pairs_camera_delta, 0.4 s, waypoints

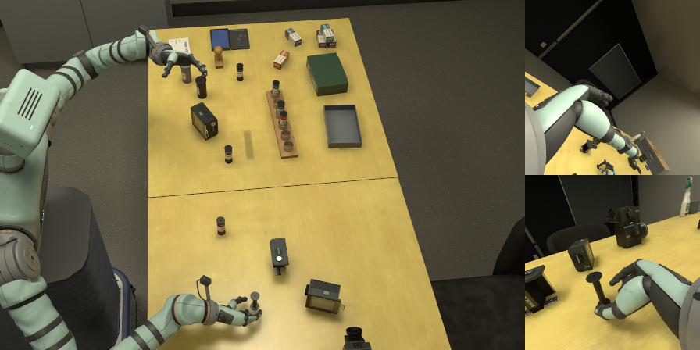R -29 351 1597, 55 -16 82, 75 54 -39, 27, tips 13 11 105, 13 66 105, 5 36 62. L -205 -267 1566, 15 69 -71, -99 9 -13, 81, tips 13 10 103, 18 -89 104, 3 -89 105. Camera 2258, 2 -60 -80

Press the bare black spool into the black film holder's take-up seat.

R: position x=+7 y=-1 z=+11 rotation rx=+0.0 ry=+0.0 rz=+0.1 grip=-8 thumb thumb_x=+0 thumb_y=+4 thumb_z=+0 index index_x=+0 index_y=-4 index_z=+0 middle middle_x=+0 middle_y=+0 middle_z=+0 | L: position x=+0 y=+0 z=+0 rotation rx=+0.0 ry=+0.1 rz=+0.0
